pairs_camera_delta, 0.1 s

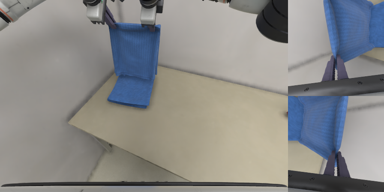R 40 -325 500, 14 -9 99, 14 -98 -11, 7. L -152 -354 524, 13 -9 99, -13 99 11, 7. Base. Head 0 50. Camera 1369, 0 -64 -77

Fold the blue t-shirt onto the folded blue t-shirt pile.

R: position x=-1 y=-20 z=+19 rotation rx=+4.5 ry=+0.8 rz=-0.6 grip=-3 | L: position x=-1 y=-19 z=+19 rotation rx=+4.0 ry=+0.8 rz=-0.6 grip=-2 | base forward=+0 left=+0 turn_left=+0.0
